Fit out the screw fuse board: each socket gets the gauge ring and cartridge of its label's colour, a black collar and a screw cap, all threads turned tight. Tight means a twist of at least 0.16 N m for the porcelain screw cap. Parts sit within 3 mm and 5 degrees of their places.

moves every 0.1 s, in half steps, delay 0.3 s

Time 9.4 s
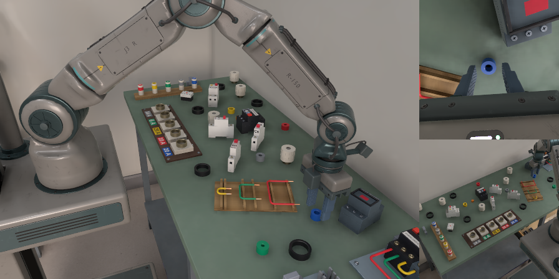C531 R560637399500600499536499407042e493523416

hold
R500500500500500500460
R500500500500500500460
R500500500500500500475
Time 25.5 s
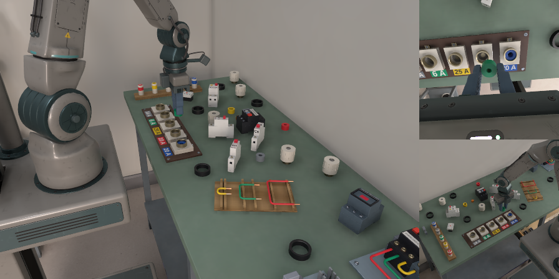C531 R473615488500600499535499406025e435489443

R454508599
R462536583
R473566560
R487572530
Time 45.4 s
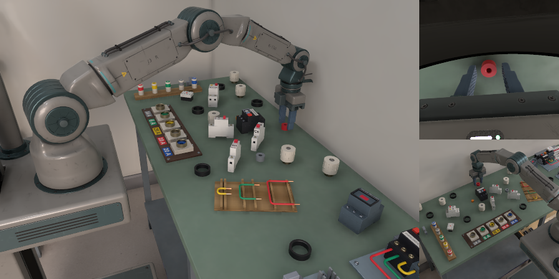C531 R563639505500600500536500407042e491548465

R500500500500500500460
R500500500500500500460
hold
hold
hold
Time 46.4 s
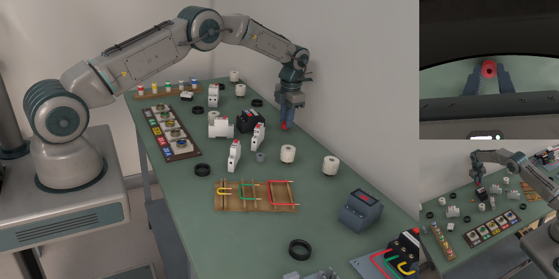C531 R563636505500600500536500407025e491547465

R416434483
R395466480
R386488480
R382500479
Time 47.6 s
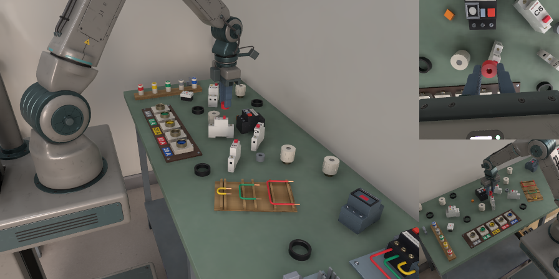C531 R507614495501600500536500407025e456500453

R386506480
R405536481
R431564487
R464574494
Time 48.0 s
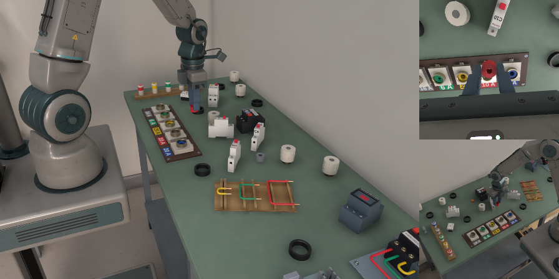C531 R483614491501600500536500407025e442492447

R487560497
R498534499500502500500
hold
R500500500
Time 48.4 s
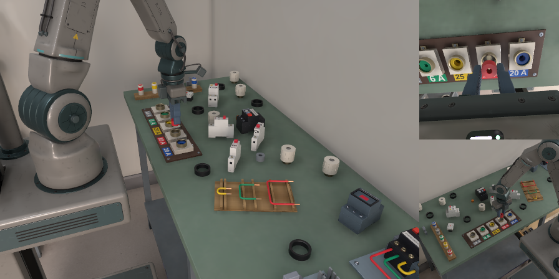C531 R471626489500600500536500407025e440493450

hold
hold
R500504500
R500506500
R500506500
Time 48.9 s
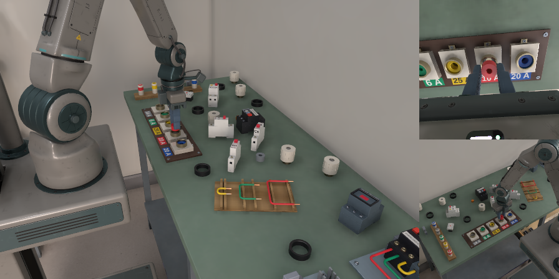C531 R471629488500600500535500406025e442495453

hold
hold
hold
hold
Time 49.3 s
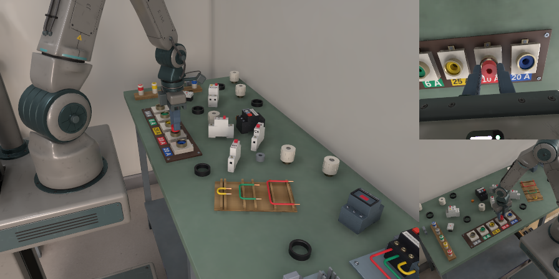C531 R471630488500600500535500406025e443495454

R500502500
R498504500
R498504500
hold
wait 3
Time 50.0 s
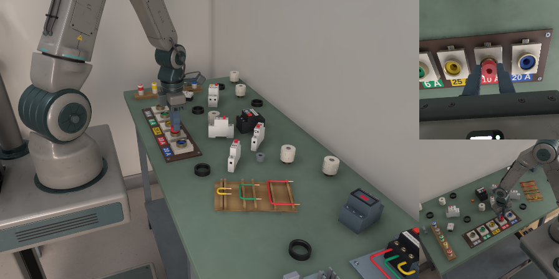C531 R471631489500600500535500406025e443495454

R500502500
R500506500
R500508500
R500508500
R500508498
R500508500
R500504500
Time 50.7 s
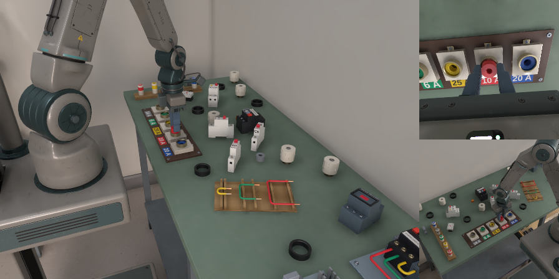C531 R471632489500600500535500406025e443496455

hold
hold
hold
hold
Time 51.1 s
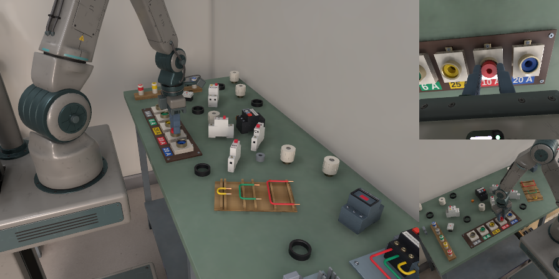C531 R470633488500600500535500406025e444497456

R502500500500500500513
hold
R500500500
hold
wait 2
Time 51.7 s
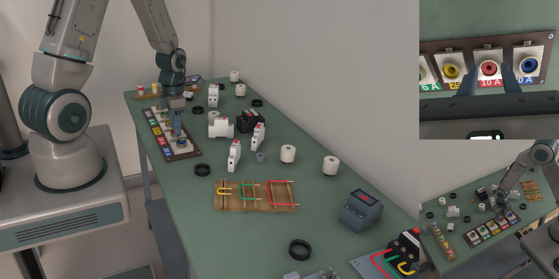C531 R471633488500600500535500406038e444497456

R501472498
R509442496500500500504
R532422486
R556426475
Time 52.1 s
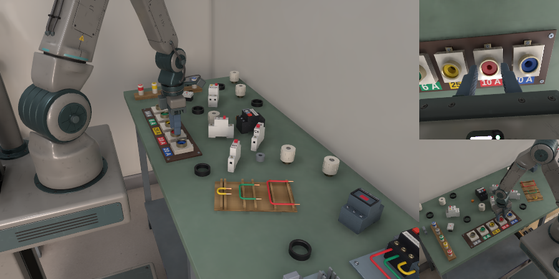C531 R471633488500600500535500406038e444497456

R582450464
R597476457
R606494454
R607500456
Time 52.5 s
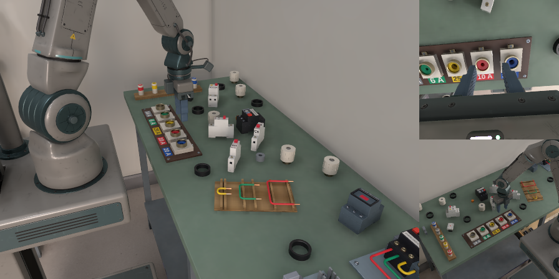C531 R479618485500600500535500406042e440491446

R606502454
R606500454
R606500454
R604500455
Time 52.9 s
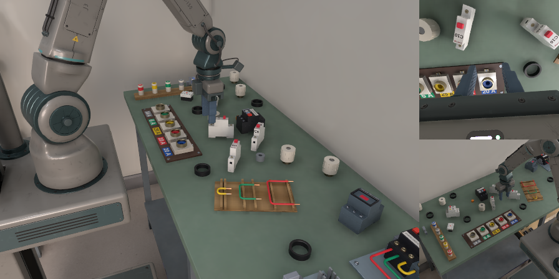C531 R500617476500600500535500406042e448493443

R604500455
R599502456
R575512468
R547522481
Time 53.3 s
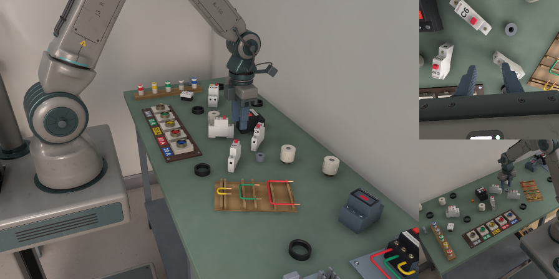C531 R522617466499600499535500406042e460498441

R521516493
R505506497
hold
hold
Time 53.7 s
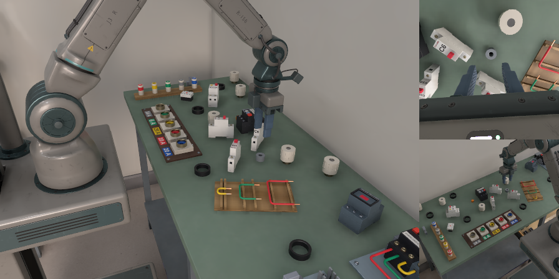C531 R535619460499600500535500406042e470504440

R498516499500498500500
R497534495
R497554495
R497560497
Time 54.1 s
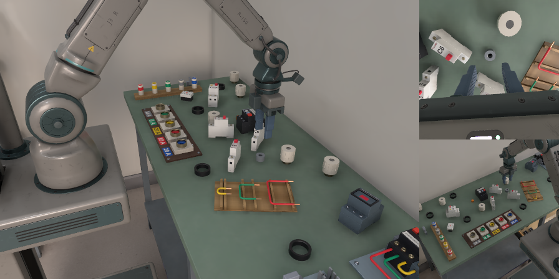C531 R536620460500600500535500406042e471505440

R498552499e520524516
R500536500
R500518500
hold
